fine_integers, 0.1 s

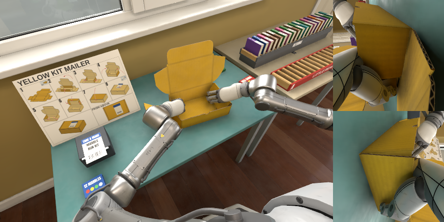R 653 -117 28, 77 -1 -64, 0 100 -1, 38, tips 16 34 133, 25 90 135, 8 87 135, -13 79 129. L 673 112 24, 79 -3 -61, 3 100 0, 0, tips 17 -42 133, 24 -54 135, 6 -56 134, -11 -56 131. Base. Camera 120 288 649, 64 -17 -75, -33 -94 -7
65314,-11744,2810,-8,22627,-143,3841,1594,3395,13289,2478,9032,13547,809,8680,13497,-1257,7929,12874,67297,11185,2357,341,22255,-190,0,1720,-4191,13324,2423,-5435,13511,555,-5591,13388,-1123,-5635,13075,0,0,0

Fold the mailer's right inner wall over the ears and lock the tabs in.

65210,-11107,2813,-145,23227,256,2704,1598,3562,13277,2472,8866,13548,809,8846,13498,-1257,7829,12874,67328,11173,1790,328,21786,-214,0,2220,-7990,11223,1947,-3118,12288,540,-4625,12841,-1110,-5171,12856,-10,-14,-7
